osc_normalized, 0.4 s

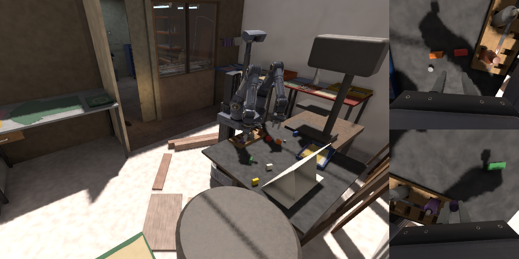R 309 -386 914, 0 1 -100, 39 -92 -1, 19. L 384 -63 933, 0 0 -100, -100 -4 0, 36. Base. Camera 989 -1538 1759, -64 58 -51, 67 74 0

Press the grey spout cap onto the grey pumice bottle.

[-0.133, 0.141, 0.086, 0.000, 0.000, 0.000, 1.00, 0.348, 0.149, -0.025, 0.000, 0.006, 0.130, 0.35, 0.000, 0.000, 0.000]
